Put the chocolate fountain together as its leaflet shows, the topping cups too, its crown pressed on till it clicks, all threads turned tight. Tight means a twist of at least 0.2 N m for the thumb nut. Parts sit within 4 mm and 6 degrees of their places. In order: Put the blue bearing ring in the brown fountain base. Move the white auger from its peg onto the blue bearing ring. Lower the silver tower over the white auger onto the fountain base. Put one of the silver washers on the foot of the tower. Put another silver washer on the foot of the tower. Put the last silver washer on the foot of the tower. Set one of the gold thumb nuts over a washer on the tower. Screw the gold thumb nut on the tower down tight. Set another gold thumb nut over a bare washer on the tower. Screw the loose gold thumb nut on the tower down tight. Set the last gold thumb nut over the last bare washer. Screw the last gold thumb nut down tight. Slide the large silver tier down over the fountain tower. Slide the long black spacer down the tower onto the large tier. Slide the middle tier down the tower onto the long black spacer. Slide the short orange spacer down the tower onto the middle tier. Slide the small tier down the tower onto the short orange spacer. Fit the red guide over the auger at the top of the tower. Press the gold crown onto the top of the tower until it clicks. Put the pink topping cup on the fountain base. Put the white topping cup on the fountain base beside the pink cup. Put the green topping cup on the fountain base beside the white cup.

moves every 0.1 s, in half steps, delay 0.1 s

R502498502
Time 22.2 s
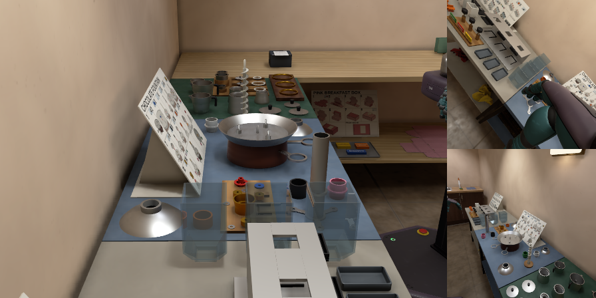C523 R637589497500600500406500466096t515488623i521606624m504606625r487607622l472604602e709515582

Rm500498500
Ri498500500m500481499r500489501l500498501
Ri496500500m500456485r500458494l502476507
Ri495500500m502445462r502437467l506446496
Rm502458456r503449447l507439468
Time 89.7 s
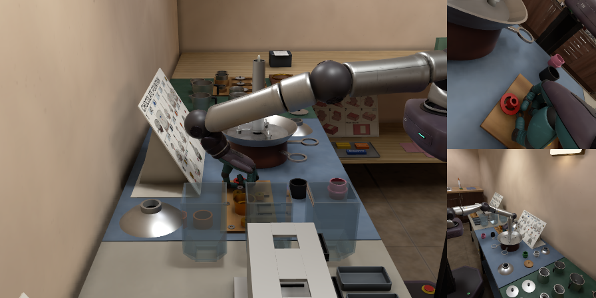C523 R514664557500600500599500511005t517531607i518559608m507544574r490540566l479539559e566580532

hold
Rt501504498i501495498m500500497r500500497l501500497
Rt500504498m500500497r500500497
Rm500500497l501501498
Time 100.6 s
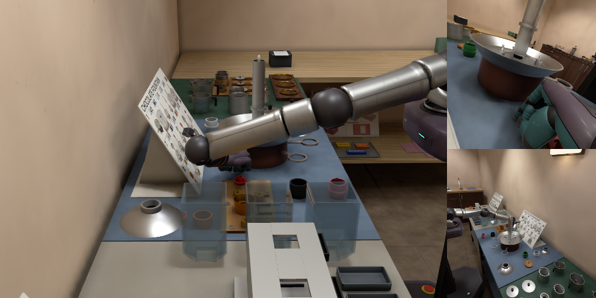C523 R511662584508588547579466550000t521544580i517549625m506544574r490540566l478539559e568596532

R486498489477496506500
R482498488474496507500
R480498488472496507500
R478498488470494507500
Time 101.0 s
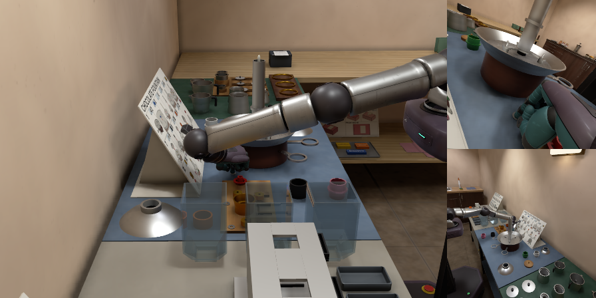C523 R508662582505593536579474555000t521544580i517548625m506544574r490540566l478539559e567591532

R480500488470494507500
R480500486470494507500
R482500486473496505500
R482500488473496505500e497488518
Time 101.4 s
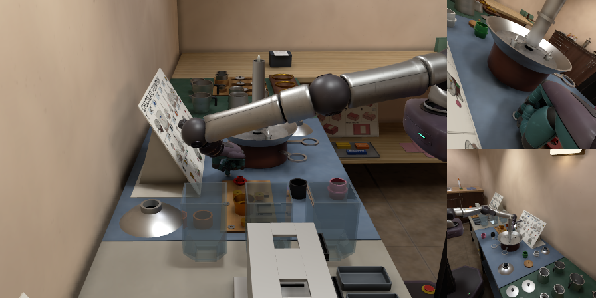C523 R505662580502597524578484560000t521544580i517548624m506544574r490540566l478539559e566588533

R484500489477496506500
R487500493481496505500
R493496495487498504500
R496492497
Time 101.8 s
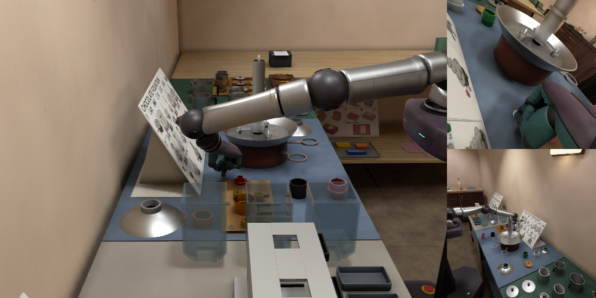C523 R502662577499600510577495564000t521544580i517547624m506544574r490540566l478539559e566585536

R500480500i500501500
R502468502498500500500
R502458502490500498500
R501460504484500497500i500502501
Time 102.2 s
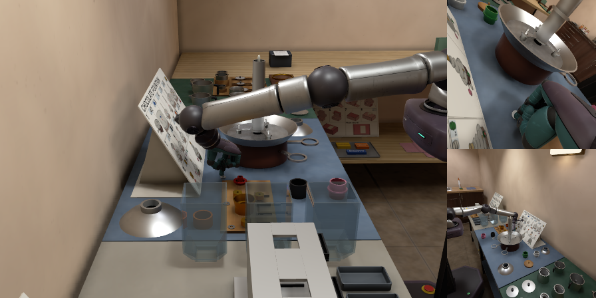C523 R501659577498600507577497564000t521544580i518546624m506544574r490540566l478539559e565582535

R503470505484500497500i500502501
hold
hold
hold
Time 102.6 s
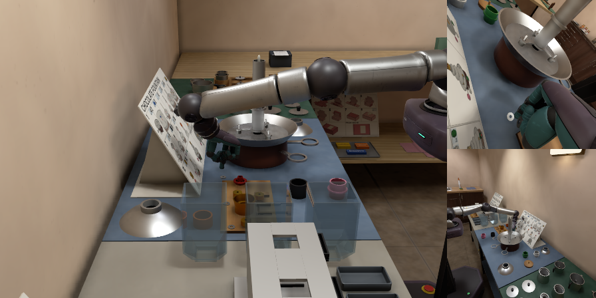C523 R501654577500600500577500564000t521544580i518547624m506544574r490540566l478539559e565579537

hold
Ri500501500
Rt499500507i498509502
Rt498493528i497522504
Rt495469543i497544503
Rt495447534i499552498l501500500
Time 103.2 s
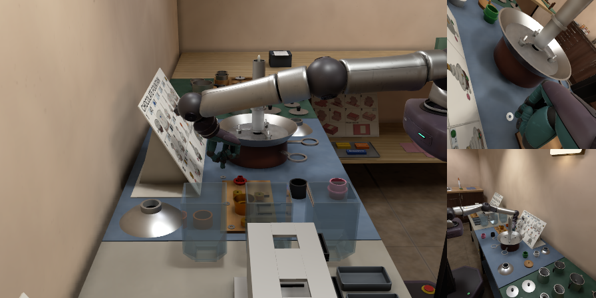C523 R501654577500600500577500564000t520542598i516558627m506544574r490540566l478539559e565579537

Rt496452516
Rt499474501
Rt500491498i500508497
Rt500497499
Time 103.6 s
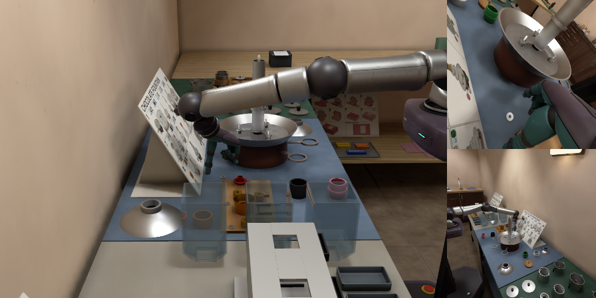C523 R501654577500600500577500564068t515491624i515603625m506544574r490540566l479538559e565579537

hold
hold
hold
hold
R502500502t500508501i500496500
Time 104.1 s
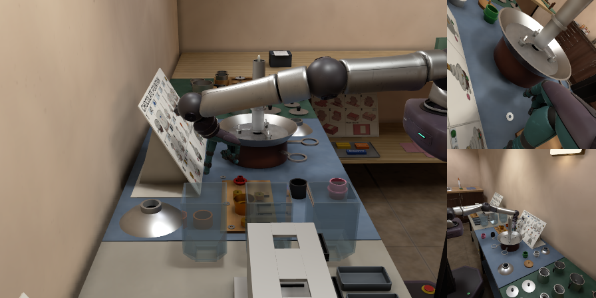C523 R501654577500600500577500564070t515488623i515602625m506544574r490540566l479539559e565579537

Rt500516500i500489500
R502502502500502500500t500515498
Rt500512493i500494498
R504502503t500512486i499492488
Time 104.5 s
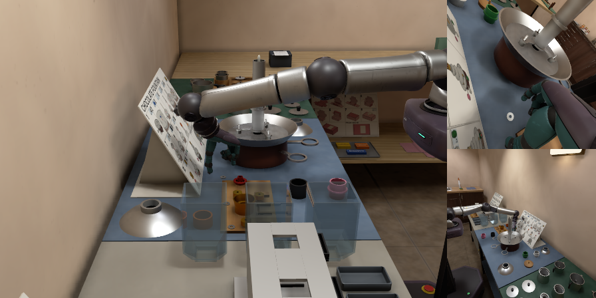C523 R501655577500600500577500564048t515504623i515590626m506544574r490540566l479539559e565579538

R504502501500502500500t500510485i500488482
R504504501500504500500t501512489i501490484
R504504501t502512495i502491492
R504506503500504500500t501508499i501490499
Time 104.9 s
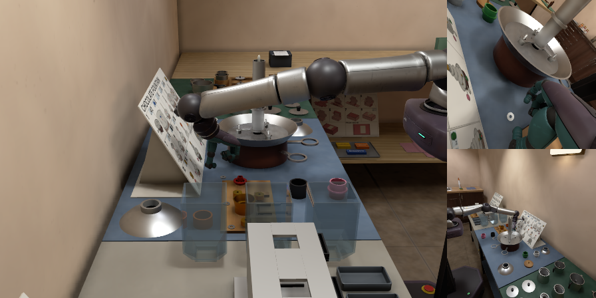C523 R501655577500600500578500563027t516518607i516577608m506544574r490540566l479539559e565580538

R504506503500504500500t500503499i500495500
R504506503500506500500i501495500
R504506503500506500500t500499500
R504506503500506500500
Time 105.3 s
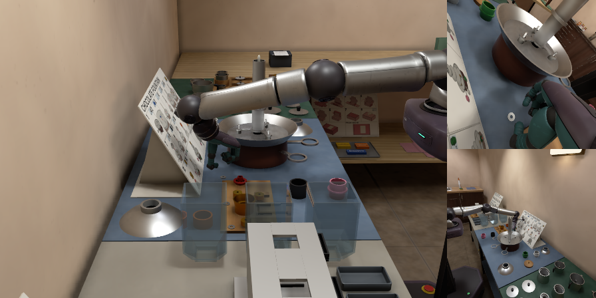C523 R502656577500600500580500561018t517524606i517569608m506544574r490540566l479539559e565581540

R504506503500506500500t500501500i500498499
R504506503500506500500t501507498i501493497m500500498r500500498l500501498
R504504503t500503499i500497499m500500499r500500499l500501500
R504504503500504500500t501507498i501494498m500500498r500500498l500501498
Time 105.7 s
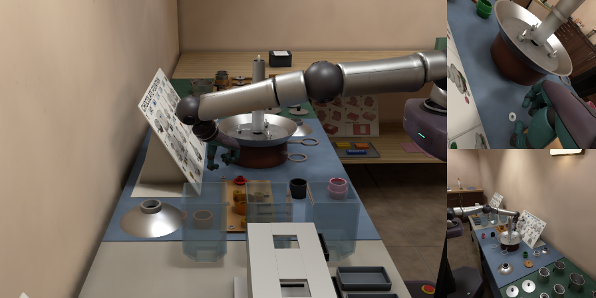C523 R502658577500600500582500558011t517528605i518564606m506544573r490540565l478539558e564583542

R504504503500504500500t500499501i499504502m500500501r500500501l501500501
R504504503
R504504503500504500500l500500501
Rl500500501
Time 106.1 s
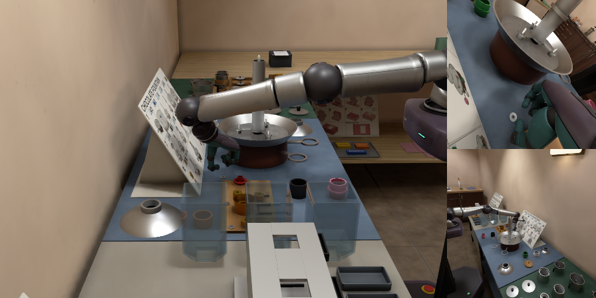C523 R502658578500600500583500556013t517527606i517567607m506544574r490540566l479539559e564584543

R504502503500504502500
hold
hold
R502500500
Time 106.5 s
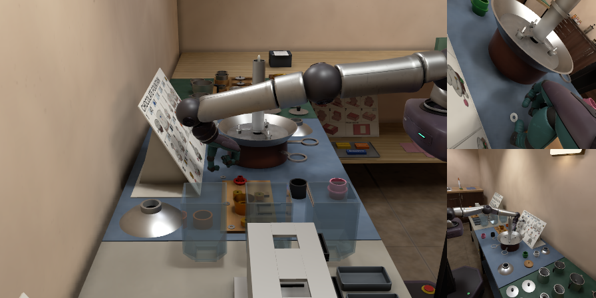C523 R502659578500600500584500555014t517527606i517567608m506544574r490540566l479539560e564584544

hold
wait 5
R504498501
hold
hold
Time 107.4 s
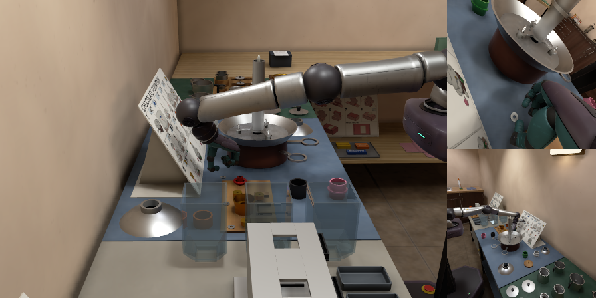C523 R502659578500600500584500555014t517527606i517567608m506544574r490540566l479539560e564584544

hold
R504504501
R504512501
R504522501498502498500
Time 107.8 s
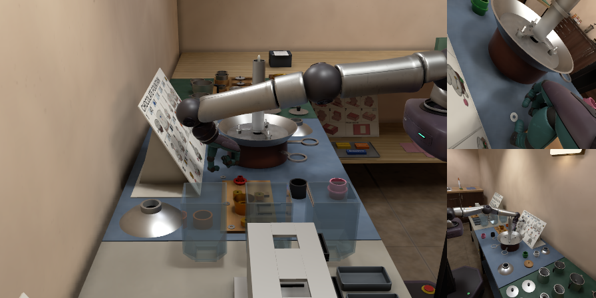C523 R502659578500600500584500555014t517527606i517567608m506544574r490540566l479539560e564584543

R504528501
R504528503
R504526501500500500500
R502518500
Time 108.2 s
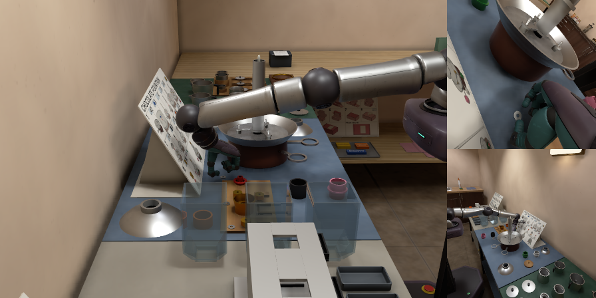C523 R502664578501600500584500554014t517527606i517567608m506544574r490540566l479539560e564589547

R502514500
hold
hold
hold
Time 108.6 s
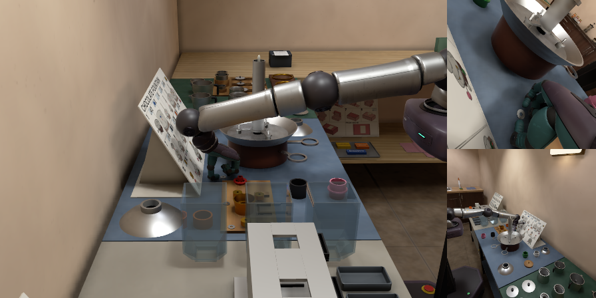C523 R502666578500600500584500554014t517527606i517567608m506544574r490540566l479539560e564590549

hold
Rt500505500i500495500
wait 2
Ri500495500
Ri500495500
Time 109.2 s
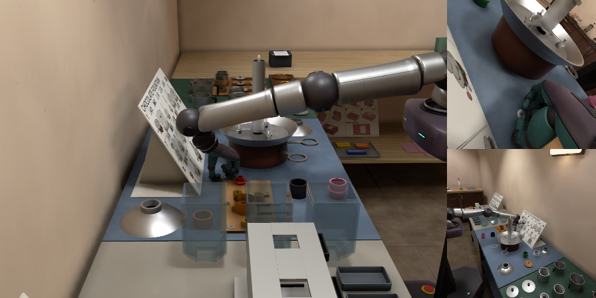C523 R502666578500600500584500554007t517531606i518563608m506544574r490540566l479539560e564590549

Rt500497500
Rt500496500i500495500
Rt500501499i500498499r500500499l500500499
Rm500500498r500500497l500500498
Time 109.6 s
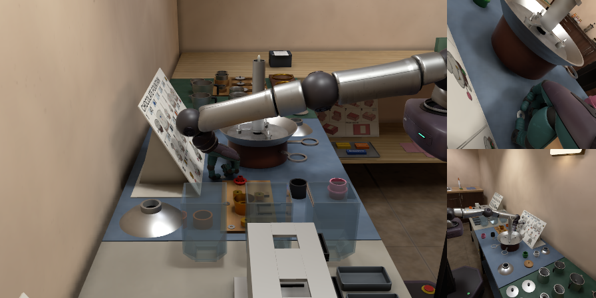C523 R502666578500600500584500554007t517529606i518557608m506544574r490540566l479539560e564590549

Rt500504499m500500497l500500497
Ri500498499m500500497r500500497
Rm500500497r500501498l501501498
Rm500500497r500501498
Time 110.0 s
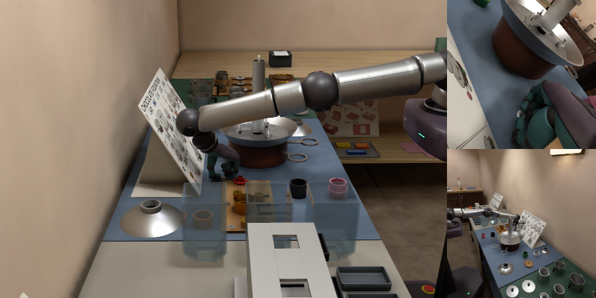C523 R502666578500600500584500554005t517532606i518559608m506544571r490540563l478539557e564590549

Rl500501498
hold
hold
R504496501
R504492501
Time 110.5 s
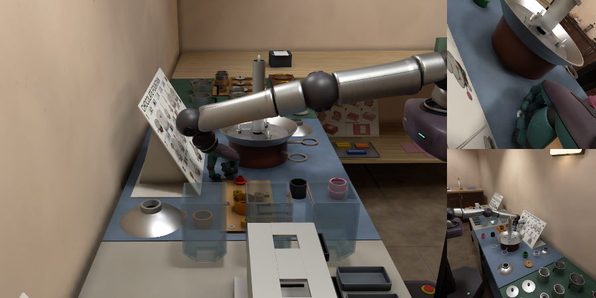C523 R502666578500600500584500554005t517532606i518559608m506544568r490541561l478540555e564590548

R504488501
R504482501
R502478500
R502478500
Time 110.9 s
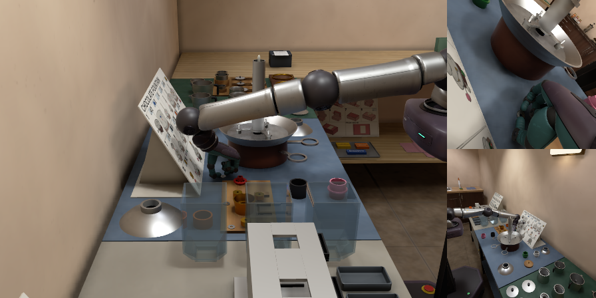C523 R502665578500600500584500554005t517532606i518559608m506544568r490541561l478540555e564589547

R504480501
R504482501
hold
hold
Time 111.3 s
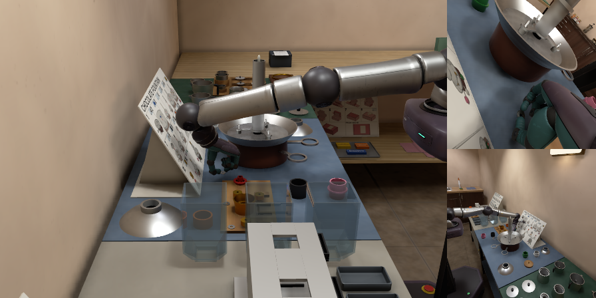C523 R502661578500600500584500554005t517532606i518559608m506544568r490541561l478540555e564586545

hold
hold
R504480501
R502458500
R502428500
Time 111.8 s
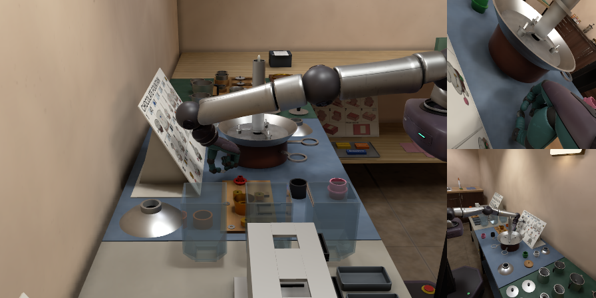C523 R502660578500600500584500554005t517532606i518559608m506544568r490541561l478540555e564584544

R504410501
R506398499
R507392495
R510388492
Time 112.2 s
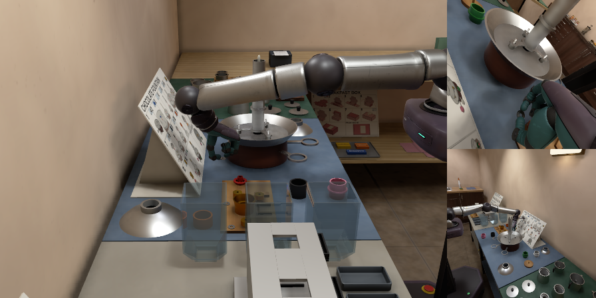C523 R502646578500600500584500554005t517532606i518559608m506544568r490541561l478540555e565574540

R516390491e516436466
R527398489
R540412491
R559436499
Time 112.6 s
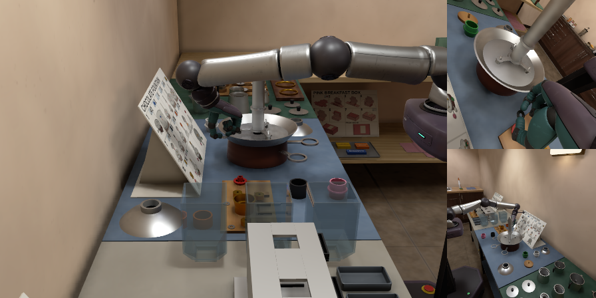C523 R504631576500600500584500554005t517532606i518559608m506544568r490541561l478540555e566565536

R577458512
R592476530500502500500
R598482541
R599478549
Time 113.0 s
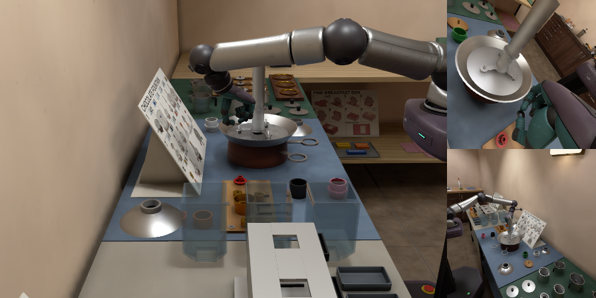C523 R514623577500600500584500554005t517532606i518559608m506544568r490541561l478540555e572554526

R599472549e537448466
R597462545e536450470
R594456540
R588456531
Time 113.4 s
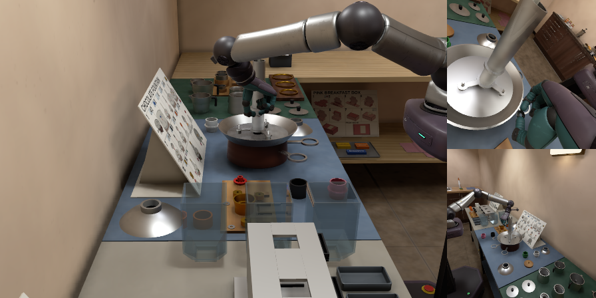C523 R531618585500600500584500554005t517532606i518559608m506544568r490541561l478540555e580543519

R577466525
R557494521
R535524521
R509558528
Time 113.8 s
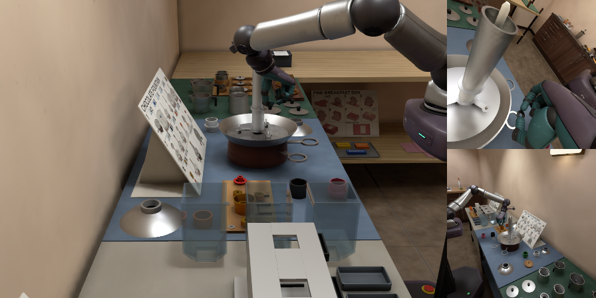C523 R543614589500600500584501554005t517532606i518559608m506544568r490541561l478540555e584537516

R493578535500502500500
R482590541500502500500
R480588543
R482576539
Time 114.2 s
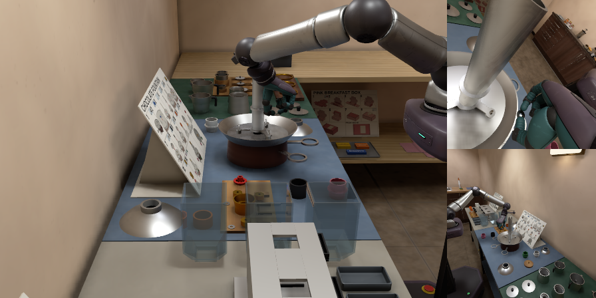C523 R542624594500600500585500553005t517532606i518559608m506544568r490541561l478540555e580543519

R485560534
R492538523
hold
hold
